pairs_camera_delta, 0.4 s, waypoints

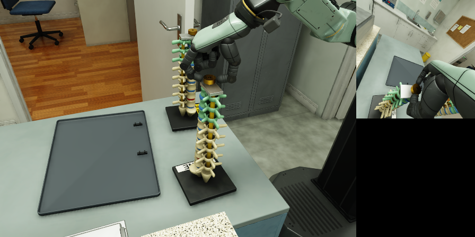R 75 -87 686, 0 80 60, -98 -13 18, 18, tips 22 30 128, 23 81 130, 8 54 76, -14 52 67. Base. Camera 686, 0 -80 -60

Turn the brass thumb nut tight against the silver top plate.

position x=-3 y=+1 z=+0 rotation rx=+0.3 ry=-28.4 rz=-21.0 thumb thumb_x=+0 thumb_y=+1 thumb_z=+0 index index_x=-1 index_y=+1 index_z=+0 middle middle_x=+0 middle_y=+1 middle_z=+9 ring ring_x=+1 ring_y=-3 ring_z=+8 | base forward=+0 left=+0 turn_left=+0.0
